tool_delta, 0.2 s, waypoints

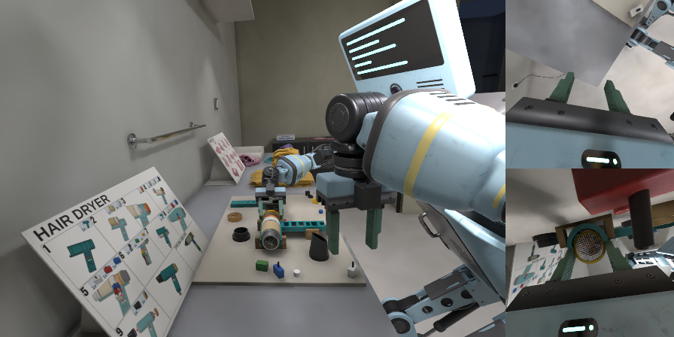R 43 359 802, -7 37 -93, 100 0 -7, 57. L 156 229 385, 0 100 0, 99 -1 15, 58. Base. Camera 424, -1 23 97, 100 5 0

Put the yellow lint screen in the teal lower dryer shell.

R500500500500500500513 B500500500
